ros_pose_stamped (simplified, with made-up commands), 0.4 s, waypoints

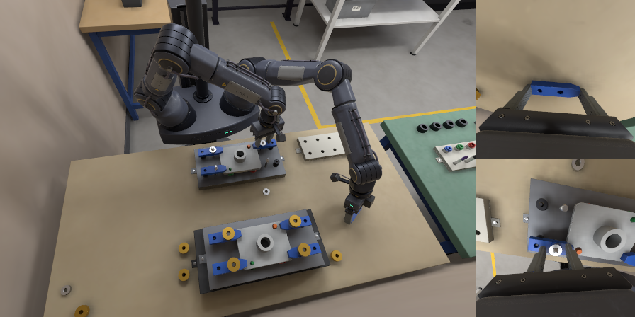R 339 146 86, 0 -1 -100, 11 -99 1, 38. L 685 382 18, 33 16 -93, -45 89 0, 94. Base. Camera 769 -155 833, -45 21 -87, 34 94 6
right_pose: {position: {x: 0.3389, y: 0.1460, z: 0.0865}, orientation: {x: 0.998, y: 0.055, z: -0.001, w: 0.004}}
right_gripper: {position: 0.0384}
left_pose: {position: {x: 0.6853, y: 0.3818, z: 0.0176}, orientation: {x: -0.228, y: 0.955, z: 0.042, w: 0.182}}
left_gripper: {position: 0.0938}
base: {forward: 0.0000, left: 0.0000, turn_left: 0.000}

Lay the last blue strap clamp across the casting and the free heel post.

right_pose: {position: {x: 0.3423, y: 0.1385, z: 0.1066}, orientation: {x: 0.998, y: 0.055, z: 0.001, w: -0.001}}
right_gripper: {position: 0.0464}
left_pose: {position: {x: 0.6802, y: 0.3776, z: 0.0330}, orientation: {x: -0.244, y: 0.952, z: 0.049, w: 0.180}}
left_gripper: {position: 0.0838}
base: {forward: 0.0001, left: -0.0001, turn_left: 0.001}
